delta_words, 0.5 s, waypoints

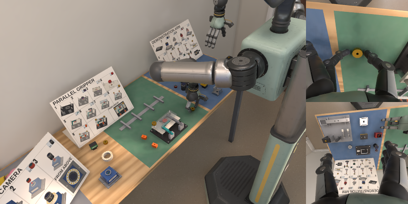R 313 756 1346, 0 100 0, -70 0 -72, 126, tips 0 -75 145, 23 74 147, 0 74 147, -23 74 147. L 147 1080 1110, 0 100 -1, -70 -1 -72, 35, tips 0 27 145, 23 -102 129, 0 -26 146, -23 -103 129. Base. Camera 1098, -6 67 74, 100 9 0

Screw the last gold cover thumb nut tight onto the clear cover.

R right 0i500500500 L near 1 tipaway 0 close 14t500493500i500501500m500507500r500500500 B500500500
